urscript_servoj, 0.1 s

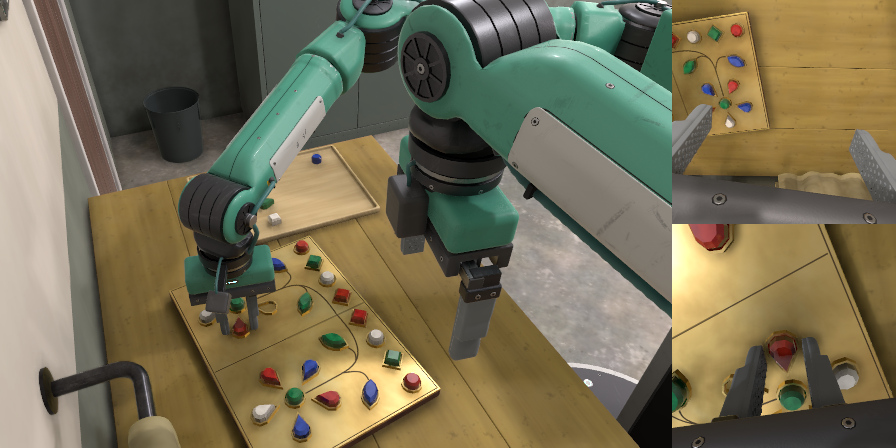R joints 94 19 -109 70 -80 75 -42, 710 -111 835, 0 0 -100, 100 1 0, 29. L joints 113 34 -89 101 -68 100 -111, 537 128 1115, 0 0 -100, 0 100 0, 110. Torso joints 558. Camera 692 427 1465, -17 -74 -65, -97 22 0
servoj([1.6460, 0.3393, -1.9065, 1.2169, -1.3924, 1.3058, -0.7351]) # right
rq_move(187) # right
servoj([1.9776, 0.6011, -1.5494, 1.7661, -1.1907, 1.7474, -1.9376]) # left
rq_move(0) # left
set_torso([0.558])

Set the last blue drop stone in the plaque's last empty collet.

servoj([1.6512, 0.3420, -1.9042, 1.2189, -1.3901, 1.3109, -0.7361]) # right
